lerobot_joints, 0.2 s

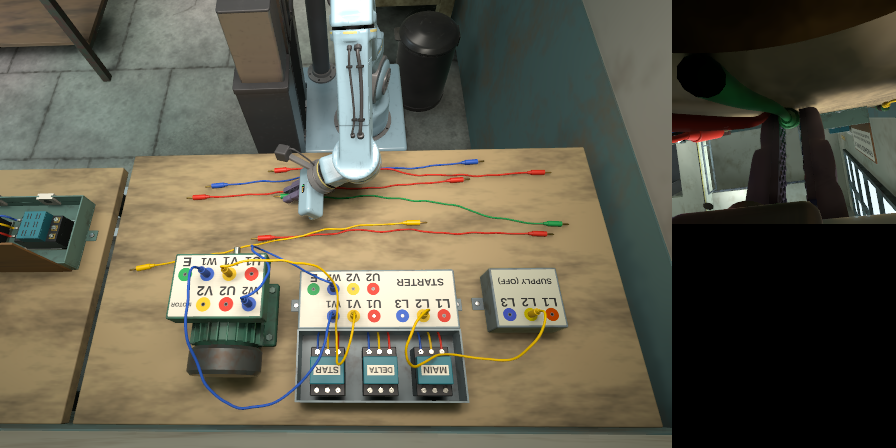R joints 111 12 18 130 -85 71 -65, -113 -344 15, -75 2 -66, -2 -100 0, 10. Torso joints 292. Base. Camera 13 -753 779, -3 40 -92, 100 -1 -4
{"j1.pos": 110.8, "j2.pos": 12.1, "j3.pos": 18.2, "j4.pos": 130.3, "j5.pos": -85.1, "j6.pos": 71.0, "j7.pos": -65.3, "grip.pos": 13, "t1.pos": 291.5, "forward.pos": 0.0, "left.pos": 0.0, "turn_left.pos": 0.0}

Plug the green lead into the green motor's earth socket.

{"j1.pos": 111.2, "j2.pos": 12.3, "j3.pos": 18.2, "j4.pos": 130.1, "j5.pos": -84.1, "j6.pos": 70.2, "j7.pos": -65.3, "grip.pos": 0, "t1.pos": 291.0, "forward.pos": 0.0, "left.pos": 0.0, "turn_left.pos": 0.0}
